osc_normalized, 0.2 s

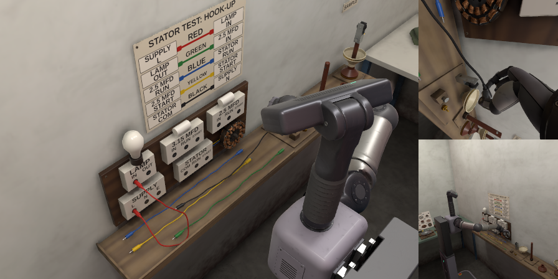R 499 -504 163, -3 -65 -76, 100 2 -5, 2, tips 14 29 90, 15 48 92, 6 38 53, -8 37 47. Base. Camera -167 515 1181, 52 -50 -70, -70 -71 -1

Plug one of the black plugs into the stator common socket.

[0.000, 0.000, 0.000, 0.000, 0.000, 0.000, 1.00, -0.003, -0.018, 0.013, -0.007, 0.017, 0.012, 0.000, 0.000, 0.000, 0.000, 0.000, 0.000, 0.000, 0.000, 0.000]
